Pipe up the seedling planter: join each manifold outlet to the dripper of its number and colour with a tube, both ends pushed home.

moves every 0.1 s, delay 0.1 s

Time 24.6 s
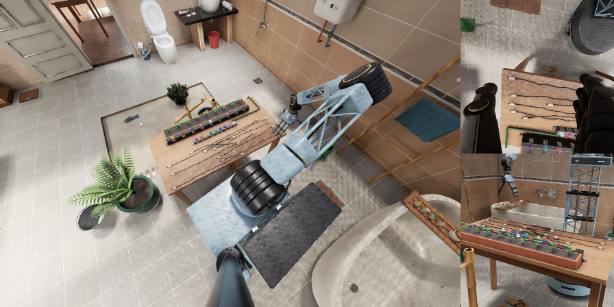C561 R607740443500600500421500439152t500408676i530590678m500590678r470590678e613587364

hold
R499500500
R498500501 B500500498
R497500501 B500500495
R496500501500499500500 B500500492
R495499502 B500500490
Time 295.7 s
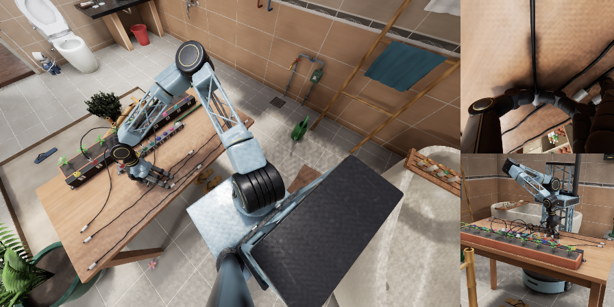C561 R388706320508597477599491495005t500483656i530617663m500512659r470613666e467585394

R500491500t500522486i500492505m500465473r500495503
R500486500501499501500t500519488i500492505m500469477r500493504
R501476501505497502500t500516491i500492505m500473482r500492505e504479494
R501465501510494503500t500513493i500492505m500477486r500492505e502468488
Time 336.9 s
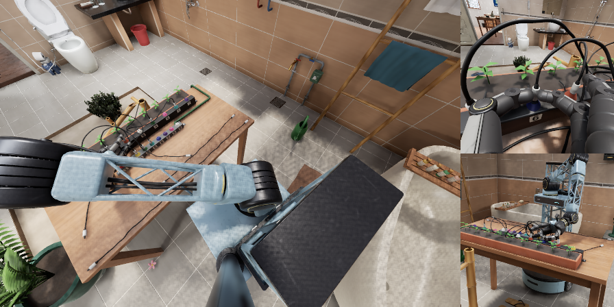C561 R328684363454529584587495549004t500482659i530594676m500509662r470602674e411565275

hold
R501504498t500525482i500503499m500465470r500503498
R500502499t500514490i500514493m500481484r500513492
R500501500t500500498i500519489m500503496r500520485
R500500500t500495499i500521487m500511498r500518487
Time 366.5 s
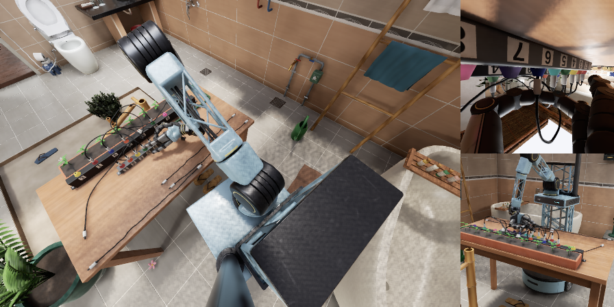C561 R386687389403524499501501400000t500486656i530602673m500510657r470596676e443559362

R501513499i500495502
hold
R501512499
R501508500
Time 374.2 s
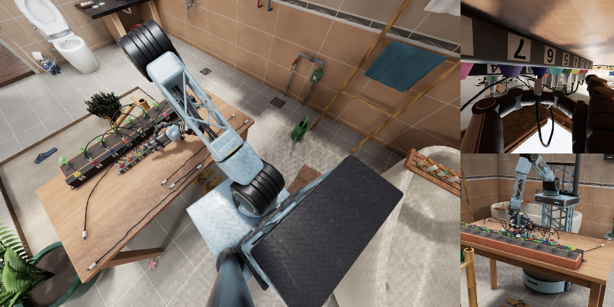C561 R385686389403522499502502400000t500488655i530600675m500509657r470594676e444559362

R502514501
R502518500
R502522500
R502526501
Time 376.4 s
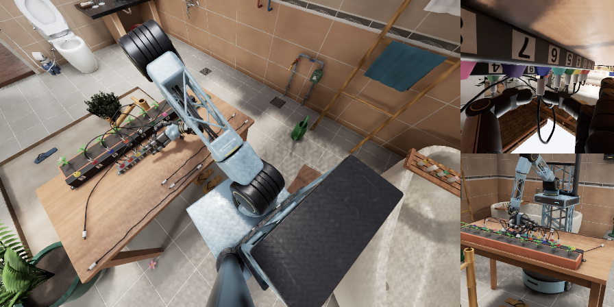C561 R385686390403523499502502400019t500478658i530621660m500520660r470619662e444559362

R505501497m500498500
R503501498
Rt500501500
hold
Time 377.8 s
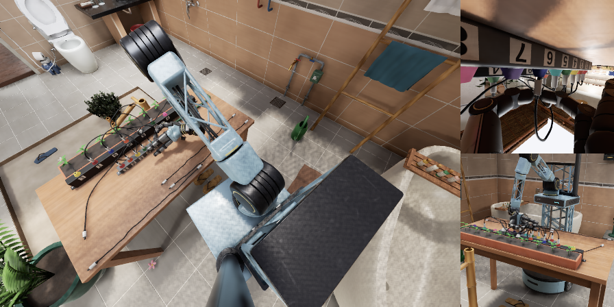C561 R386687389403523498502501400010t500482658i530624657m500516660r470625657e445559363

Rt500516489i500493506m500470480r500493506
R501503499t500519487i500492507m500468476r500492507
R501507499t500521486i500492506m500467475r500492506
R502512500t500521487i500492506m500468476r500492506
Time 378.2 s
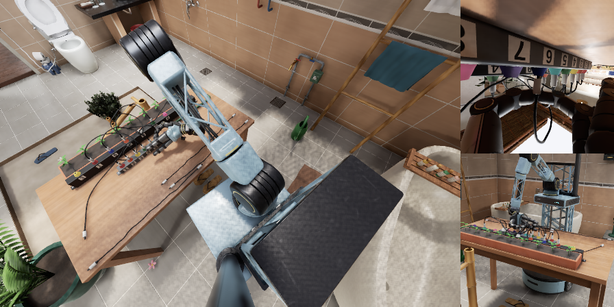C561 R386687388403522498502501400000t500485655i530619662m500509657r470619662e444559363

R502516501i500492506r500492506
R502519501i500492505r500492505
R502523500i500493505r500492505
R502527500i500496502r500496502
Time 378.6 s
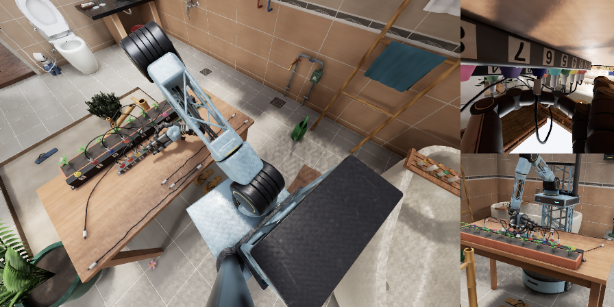C561 R386687389402522498502502400000t500486655i530610669m500509657r470610669e443560364

R502528500i500496502r500495503
R498503502500500500500i500500499r500495503
hold
hold
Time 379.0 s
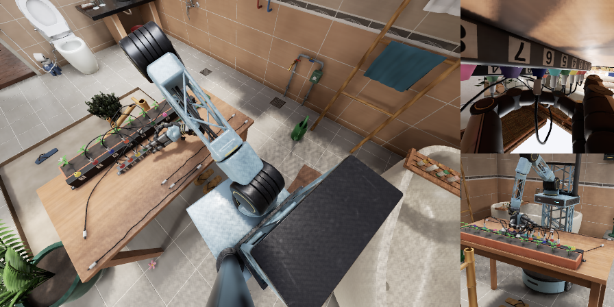C561 R386687389403524498502502400000t500486655i530600675m500509657r470603673e444558362

hold
hold
R501503501
hold
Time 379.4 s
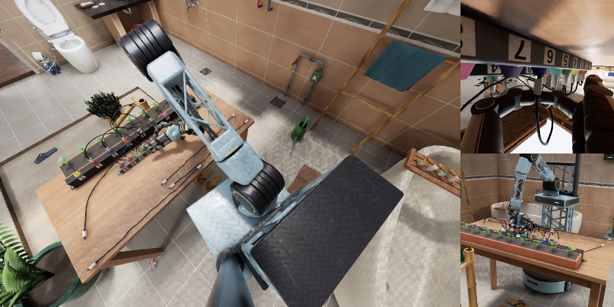C561 R386686389403523498502502400000t500487655i530601674m500509657r470600674e444559363

R501502501
R501501501500500500500
R500500500
Rt500520487i500506497
R500499501t500515490m500474482r500504497
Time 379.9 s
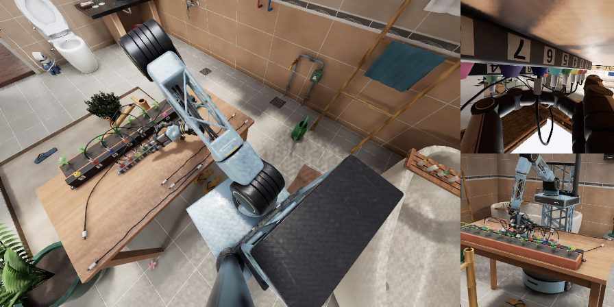C561 R386686388403523498502502400000t500487655i530601674m500509657r470600674e445558362

R500497503t500503498i500510493m500491495r500512492
Rt500492502i500514490m500508502r500519487
Rt500490503m500512503
R502499501t500490503i500511491m500514503r500514489
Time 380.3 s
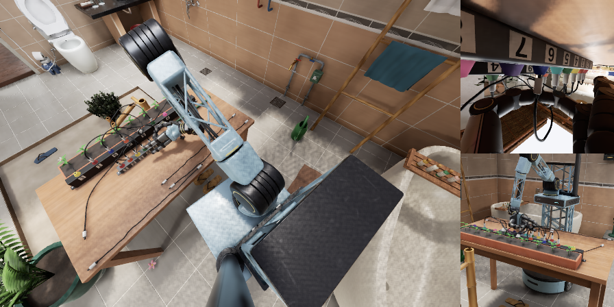C561 R385686389403522498502502400005t500483656i530614666m500512658r470614665e445558362

R503500500499500500500t500494502i500507494m500509502
R505501499t500498500i500507494m500503500
R506501499498500500500m500499500
R505501499
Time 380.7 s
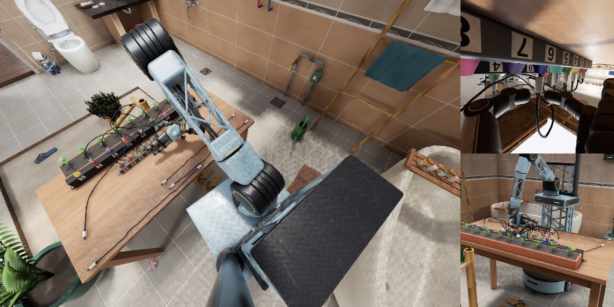C561 R387686389403522498502501400023t500476658i530624658m500522660r470624657e445558363

hold
hold
hold
R500502500t500503500m500497500
R500503500t500505500m500495500
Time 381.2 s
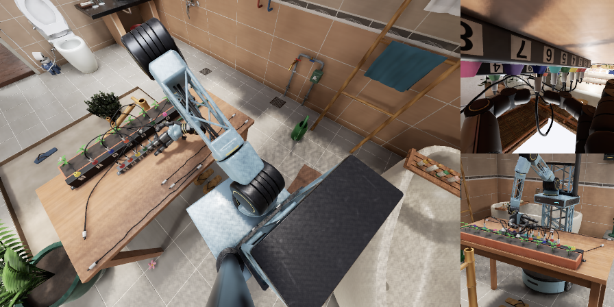C561 R388686389403522498502500400021t500477658i530625657m500521660r470624657e446558363

R499503500m500495500
Rt500504500m500495500
R500500499t500503500m500495500
Rt500503500m500498500
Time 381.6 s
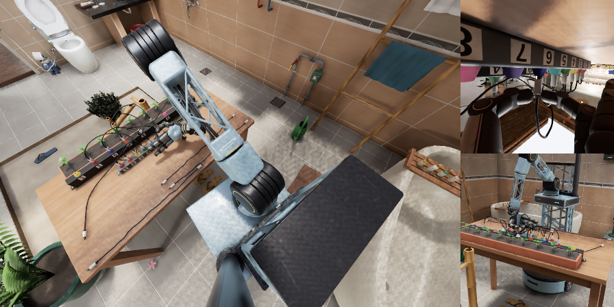C561 R388687389403522498502500400011t500481658i530625657m500516660r470624657e445559364

Rt500503500m500501500
Rt500499500m500499499
R499500500t500505496i500498502m500487493r500497503
R497500499t500510493i500493506m500479488r500493506
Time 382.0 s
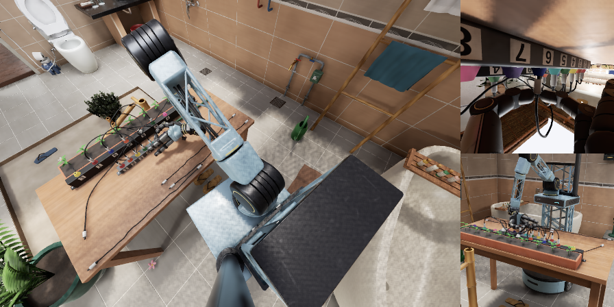C561 R388687389403522498502500400009t500483658i530625657m500515660r470624657e445559364

R497500498i500491508m500482490r500493506
R497501498t500510495i500491507m500483491r500492506
Rt500511494i500492506m500481489r500492506
Rt500514493i500492506m500478486r500492506
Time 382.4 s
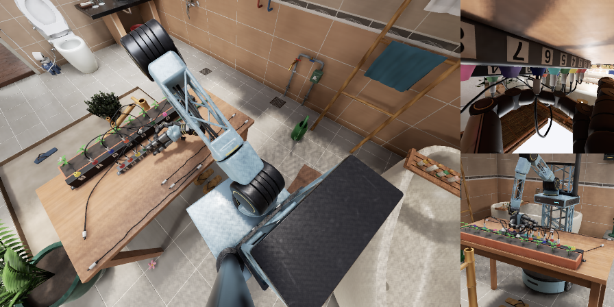C561 R387686388403522498502500400003t500484657i530616665m500511659r470616664e445559363

Rt500517490i500492505m500474482r500492505
Rt500519489i500492505m500471479r500492505
Rt500521486i500495503m500468475r500492505
Rt500523484i500494503m500465471r500492505
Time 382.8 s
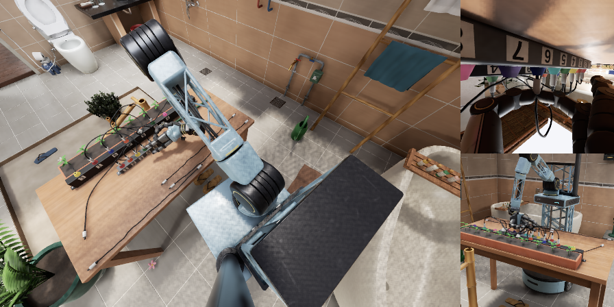C561 R386686388403522498502500400002t500485657i530606671m500510659r470606670e445559363

R499502500r500492504
R498502499i500495502m500465471r500495502
R499505499i500495502r500497501
R499508499i500495502r500496501
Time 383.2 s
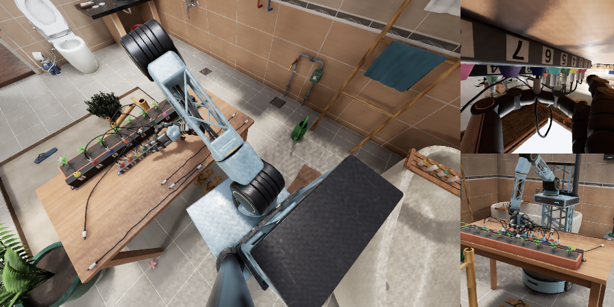C561 R386686388403522498502500400000t500486656i530600674m500510659r470598675e445559363

R500511499i500495502
R500513499
R500515499
R500514499
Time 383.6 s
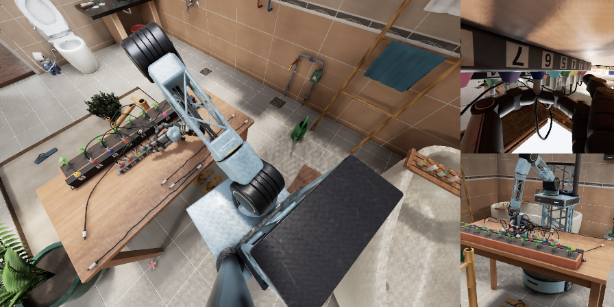C561 R386688388402522498502501400000t500486656i530595676m500510659r470594676e444560364

R501517499
R501519499
R501514499499501499500
R501510499
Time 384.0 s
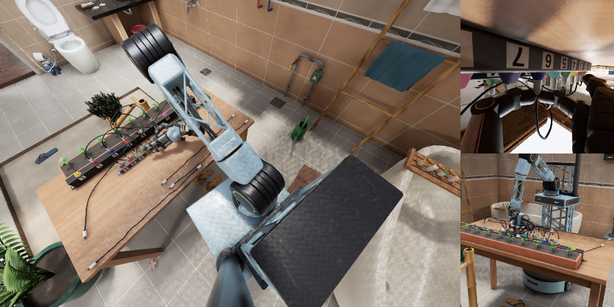C561 R385688389402522498502501400001t500486656i530595676m500510659r470594676e443561365

R501509499
hold
hold
R500504499
R500501499
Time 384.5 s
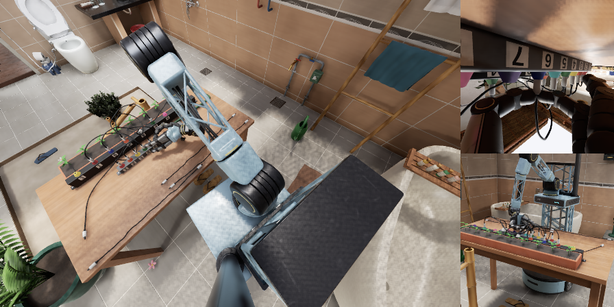C561 R386688388403522499502501400000t500486656i530595676m500510659r470594676e444560364

R500499500
R500498500
hold
hold
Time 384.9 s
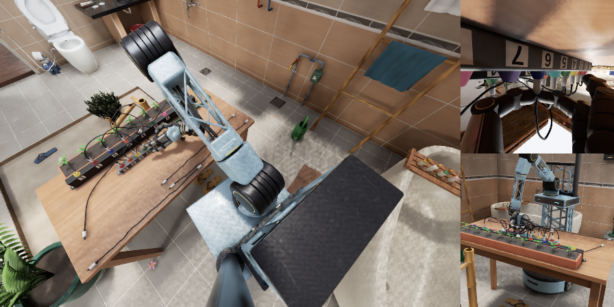C561 R386688388403523499501500400000t500486656i530595676m500510659r470594676e445559363

hold
R500498499
R500497499
R500496499
hold
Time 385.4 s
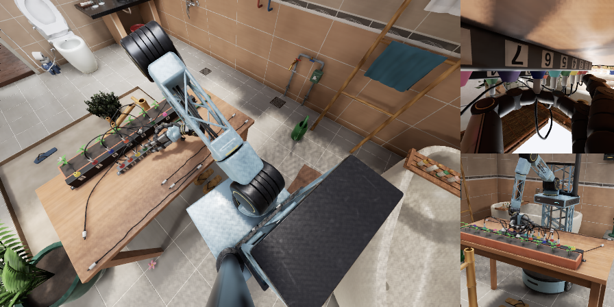C561 R386688388403522499501500400000t500486656i530595676m500509659r470594676e445559363

hold
hold
Rt500519487i500503499m500470476r500503499
Rt500503495i500513493m500490490r500512494
R501498500t500485502i500521488m500515500r500522488
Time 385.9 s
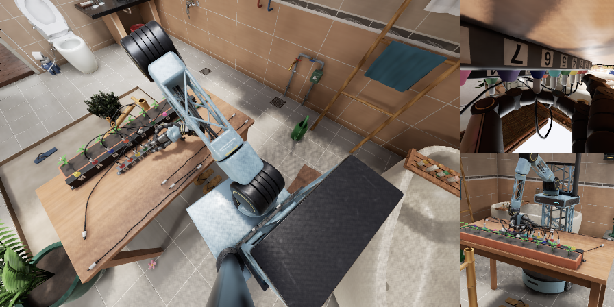C561 R386687388402522499501500400000t500486656i530596675m500509659r470595675e445559363

Rt500477502i500526483m500525501r500521487
Rt500475503m500529503r500516489
Rt500485501i500510492m500518502r500512491
Rt500494500m500506501
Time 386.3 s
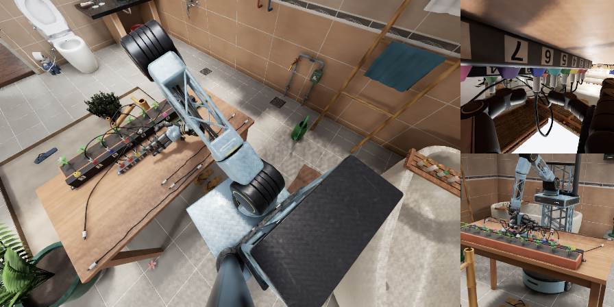C561 R386687388402522499502500400044t500466658i530623659m500533660r470618662e445559363

Ri500501499
R500500500i500502498
R500499500t500501500m500499500
R501497500
R502495500
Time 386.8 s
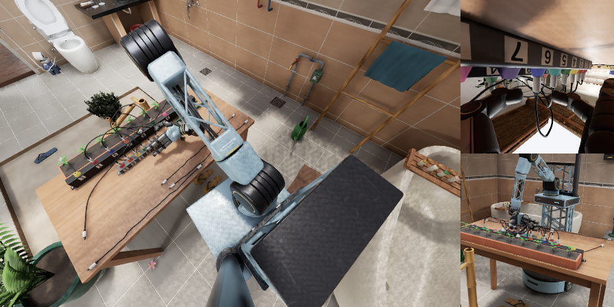C561 R386687388403522499501500400049t500463658i530623659m500535660r470625657e445559363

R510491500
R522485500
R535477501500499499500
R545468501501498498500
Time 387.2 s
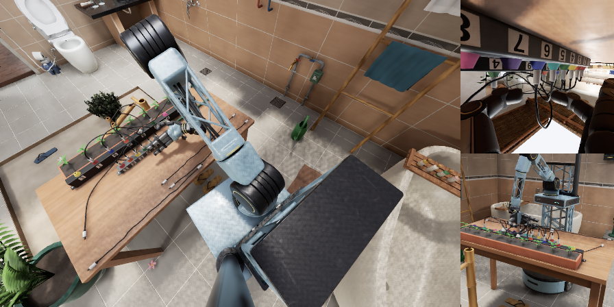C561 R390683388403523499501500400048t500463658i530623659m500535660r470625657e448555362

R551466506503496494500e528461487
R552470514506493488500e528458480
R552478523508491482500e526461477
R554487529508490480500e523469481
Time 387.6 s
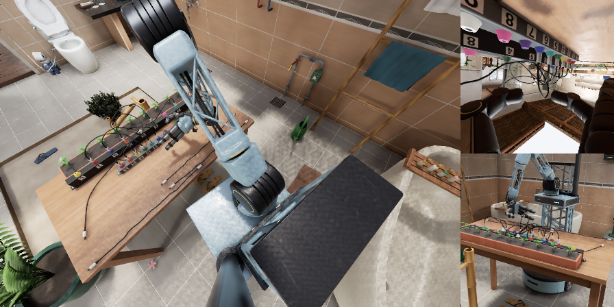C561 R410671390405531495506504400048t500463658i530623659m500535660r470625657e459540358

R556493531509489478500e517478484
R557497532510488477500e511483485
R556497532510488475500e506486485
R556497532511488474500e501489485
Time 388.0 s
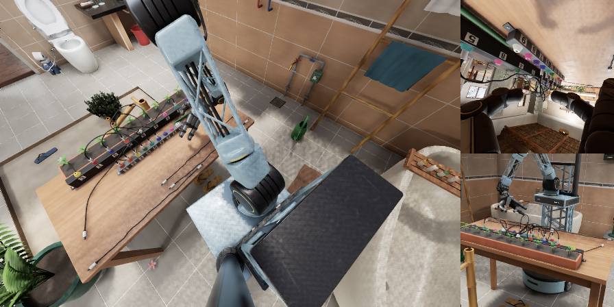C561 R433667402420559488524512404048t500463658i530623659m500535660r470625657e466530351

R556498532511488474500e496493486
R555499531511488474500e491498488
R555500531511488474500e487502490
R554502531511488474500e483506493
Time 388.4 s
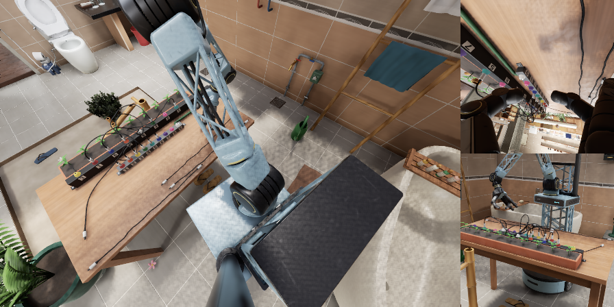C561 R457667414448584487545514412048t500463658i530623659m500535660r470625657e466527346

R554508531511488474500e478512497
R553514530511488474500e475517502
R551521529511489475500e472523506
R548528527511489477500e470529510
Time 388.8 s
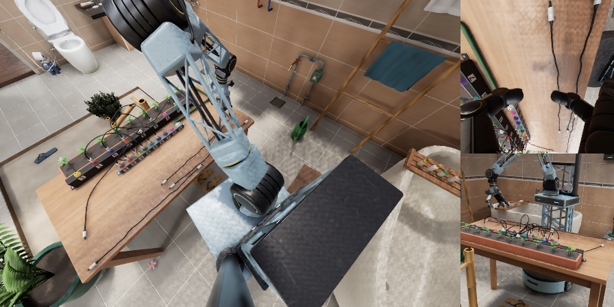C561 R480670427481598494563508423048t500463658i530623659m500535660r470625657e459531346

R544537524510490478500e470535514
R539545521509491479500
R531544517508492483500
R521536512505495489500
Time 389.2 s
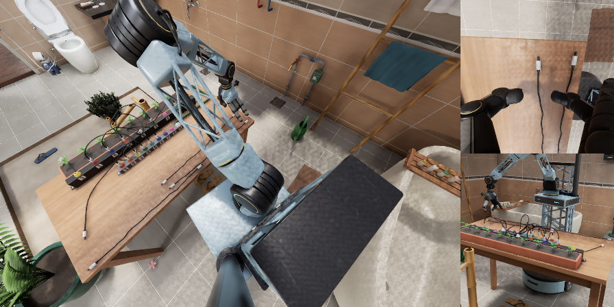C561 R500685437511599507574496433048t500463658i530623659m500535660r470625657e448544352

R512523507503498494500
hold
R501502501
R500500500
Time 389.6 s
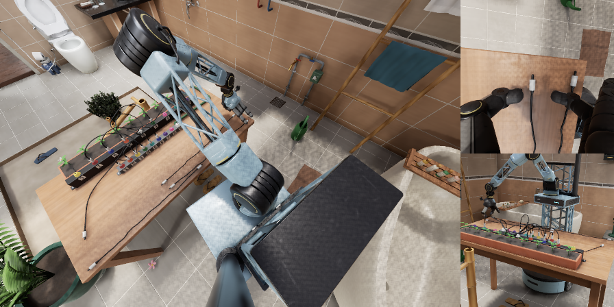C561 R506695440521597512577491436048t500463658i530623659m500535660r470625657e445553357

hold
hold
hold
R500501501
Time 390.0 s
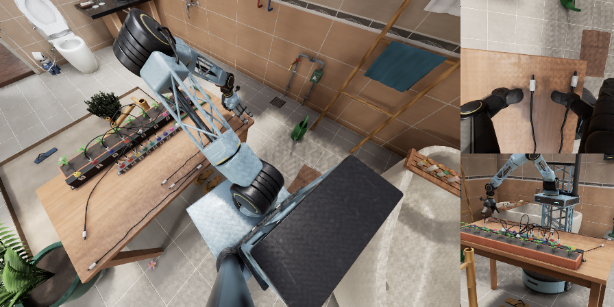C561 R506695441521597512577491436048t500463658i530623659m500535660r470625657e445553357

hold
hold
hold
R499508501t500501500i500502498m500498500
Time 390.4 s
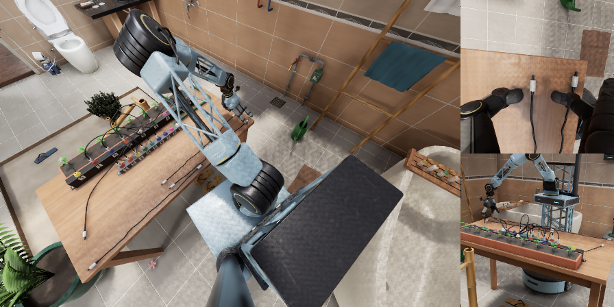C561 R506696441521597512577491436048t500463658i530623659m500535660r470625657e445553358

R498516502t500505500m500495500
R499521503t500508500m500491500
R499520503500499500500t500510500m500490500
R500518502t500506500m500495500
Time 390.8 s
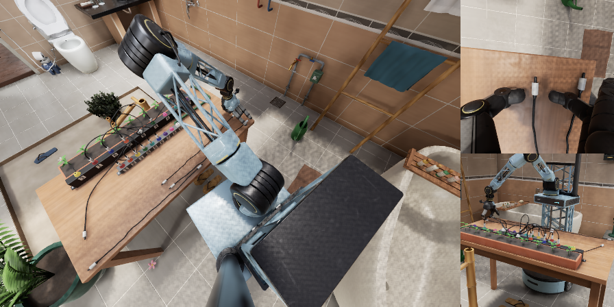C561 R506702442521597512577491436037t500468658i530622660m500529660r470625657e444557361

R500515501t500504500m500495500
R499508500
R500504499m500498500
R501504499500500500500t500501502
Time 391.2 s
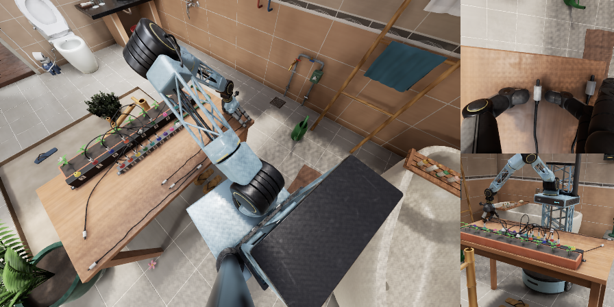C561 R505706443521597513577492437026t500474656i530622660m500523660r470625657e445559364

Rt500498502
R501503498t500499501i500502498m500495498r500499501
Rt500504499i500499501m500487494r500496504
Rt500512495i500497503m500476487r500493506
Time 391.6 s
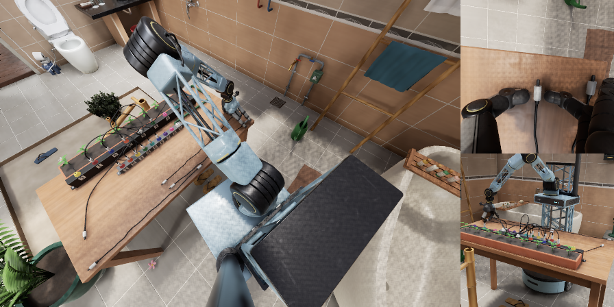C561 R505706443520597513577493437023t500474656i530621660m500521659r470624657e446559364

Rt500520490i500494504m500469479r500492507
Rt500521490i500492506m500473482r500492506
Rt500521490i500492506m500472482r500492506
R500499500t500521490i500492505m500471480r500492506
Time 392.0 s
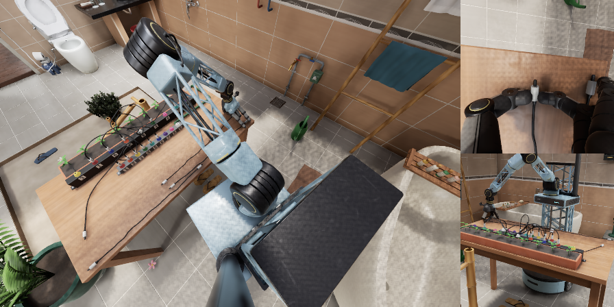C561 R505707442520597512577492437007t500480655i530614665m500511656r470617663e445559364

R500496500t500520489i500492505m500470478r500492506
R500492500i500492505m500469475r500492505
R499487500i500492505r500494504
R492478496500501501500t500522487i500492505m500467474r500496503
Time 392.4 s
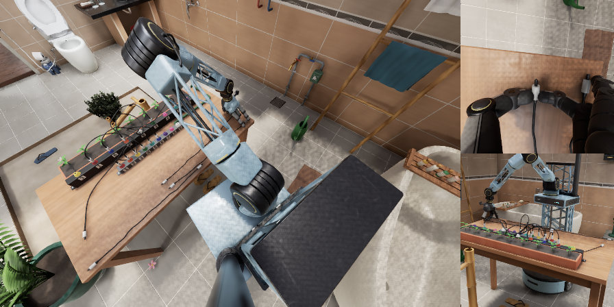C561 R505704442521597512577491437006t500482656i530606671m500511658r470608670e445559363

R483469492499502503500m500466474r500494503
R474457489496504509500t500523486r500496502
R469449488494507514500i500499500m500465472r500499500
R466445487492509518500r500497501
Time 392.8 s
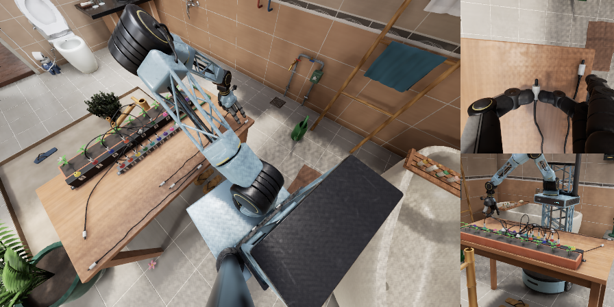C561 R497690439513599509575496434005t500483657i530600675m500511660r470603673e445550355

R463446485491510521500
R460450483490511523500i500498501r500495503
R457454482489511524500i500497501r500495502
R451461480489511524500
